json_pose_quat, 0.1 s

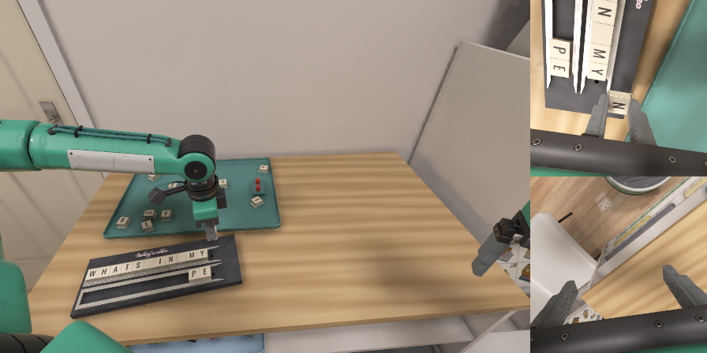R 454 -211 231, 0 0 -100, 0 100 0, 110. L 453 331 74, 1 1 -100, 79 62 1, 25. Base. Head 25 38. Camera 133 37 556, 72 33 -61, 42 -91 0
{"right": {"position": [0.454, -0.211, 0.231], "rotation": [0.001, 0.000, -1.000, 0.000], "gripper": 0.110}, "left": {"position": [0.453, 0.331, 0.074], "rotation": [0.003, 0.437, 0.899, 0.005], "gripper": 0.025}, "base": [0.000, 0.000, 0.000], "head": [0.435, 0.655]}

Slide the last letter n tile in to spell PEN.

{"left": {"position": [0.418, 0.276, 0.069], "rotation": [0.000, 0.441, 0.897, 0.002], "gripper": 0.000}, "head": [0.433, 0.655]}
